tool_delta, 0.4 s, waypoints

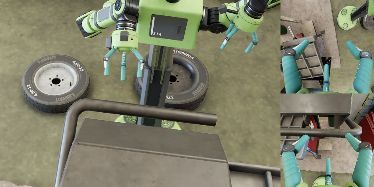R 23 986 823, -1 51 -86, -87 -42 -24, 102. L 409 1018 1031, -23 97 -8, -15 5 99, 102. Camera 2590, 6 79 61, 100 -8 0

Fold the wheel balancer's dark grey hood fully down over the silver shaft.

R520501505492497504500 L501500500500500500500
